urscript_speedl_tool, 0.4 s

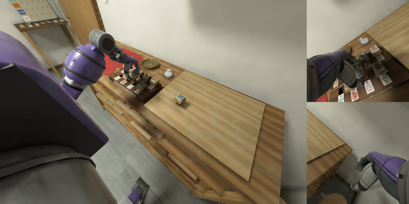R 571 279 15, 0 100 0, 52 0 86, 46, tips 15 16 124, 23 77 125, 6 77 125, -10 40 66. L -115 346 480, -1 100 -4, -62 -4 -79, 37, tips 16 -20 124, 24 -72 126, 7 -72 125, -10 -43 56. Base. Head 41 50. Camera 1230, 0 77 64, 100 0 0

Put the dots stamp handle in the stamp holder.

speedl(in_tool([0.000, 0.000, 0.000, 0.00, 0.00, 0.00]), a=5) # right
rq_move(131) # right
set_thumb([0.000, 0.000, 0.000]) # right
set_index([0.000, 0.000, 0.000]) # right
set_middle([0.000, 0.000, 0.000]) # right
set_ring([0.000, 0.000, 0.000]) # right
speedl(in_tool([0.000, 0.000, 0.022, 0.00, 0.00, 0.00]), a=5) # left
rq_move(196) # left
set_thumb([0.000, 0.000, 0.000]) # left
set_index([0.000, 0.000, 0.000]) # left
set_middle([0.000, 0.000, 0.000]) # left
set_ring([0.000, 0.000, 0.000]) # left
set_base([0.000, 0.000, 0.000])
set_head([0.00, 0.00])
